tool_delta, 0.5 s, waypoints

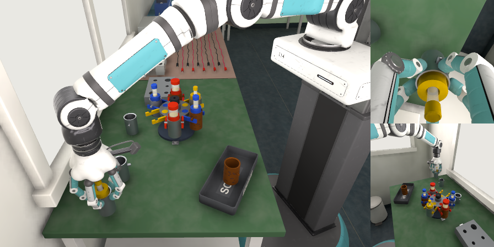R -221 524 436, 0 100 0, -58 0 -81, 39, tips 0 -26 146, 25 -8 145, 17 23 146, -16 23 146, -26 -8 146. Base. Camera 615, -2 59 81, 100 3 0

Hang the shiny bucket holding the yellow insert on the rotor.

R480444412500500526485t500531481i463511473m474468472r524466471l542512469 B500500500
